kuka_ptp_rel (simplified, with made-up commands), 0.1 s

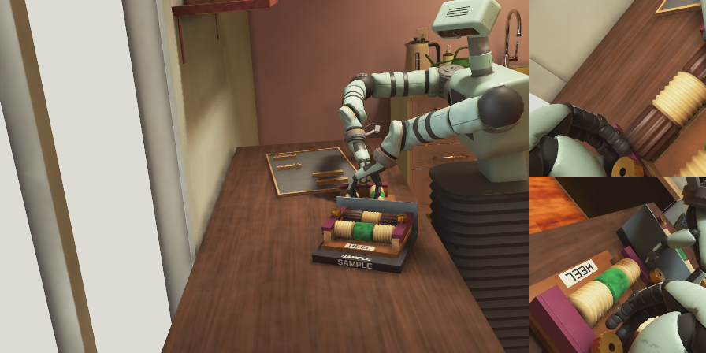R joints 98 29 -80 92 114 -55 0, 432 123 69, 0 -1 -100, -6 100 -1, 36, tips 13 15 104, 20 64 105, 5 64 106. L joints 91 97 -93 135 70 -58 85, 445 288 69, -1 0 -100, -99 10 1, 36, tips 13 -15 104, 20 -64 105, 5 -64 105. Torso joints 211. Base. Camera 610 1730 625, 7 -95 -31, -100 -5 -8

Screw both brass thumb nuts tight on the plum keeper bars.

R: PTP_REL {A1 -1.46, A2 -3.18, A3 2.13, A4 -6.12, A5 7.20, A6 -8.29, A7 -10.85}
R: GRIP(34.5)
R: SET_thumb({thumb_x -0.1, thumb_y 2.5, thumb_z 0.0})
R: SET_index({index_x -0.1, index_y -1.2, index_z 0.1})
R: SET_middle({middle_x 0.0, middle_y -2.5, middle_z 0.0})
L: PTP_REL {A1 1.85, A2 -3.66, A3 -2.02, A4 0.12, A5 2.32, A6 -9.74, A7 15.10}
L: GRIP(34.2)
L: SET_thumb({thumb_x 0.2, thumb_y -2.4, thumb_z 0.0})
L: SET_index({index_x 0.0, index_y 2.2, index_z 0.0})
L: SET_middle({middle_x 0.0, middle_y 1.2, middle_z 0.0})
SET_torso({t1 3.3})
